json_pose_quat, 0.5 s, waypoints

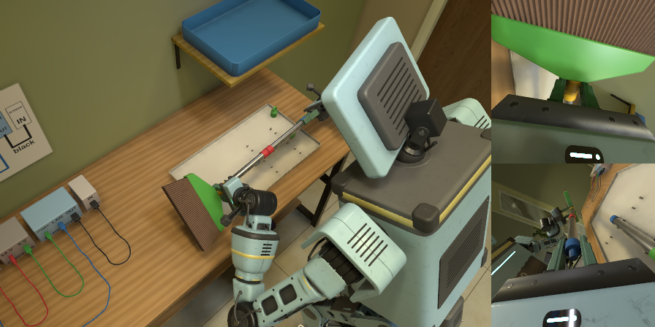R 502 -182 150, -3 100 2, 58 3 -82, 26. L 487 244 163, 78 1 -63, 63 0 78, 26. Base. Camera -15 726 1285, 38 -45 -81, -71 -71 6
{"right": {"position": [0.502, -0.182, 0.150], "rotation": [0.683, -0.665, -0.224, -0.205], "gripper": 0.026}, "left": {"position": [0.487, 0.244, 0.163], "rotation": [0.301, 0.637, 0.640, 0.307], "gripper": 0.026}, "base": [0.000, 0.000, 0.000]}

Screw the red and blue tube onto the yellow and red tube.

{"right": {"position": [0.502, -0.183, 0.150], "rotation": [0.603, -0.590, -0.385, -0.373], "gripper": 0.038}, "left": {"position": [0.486, 0.244, 0.164], "rotation": [0.303, 0.636, 0.640, 0.306], "gripper": 0.000}}
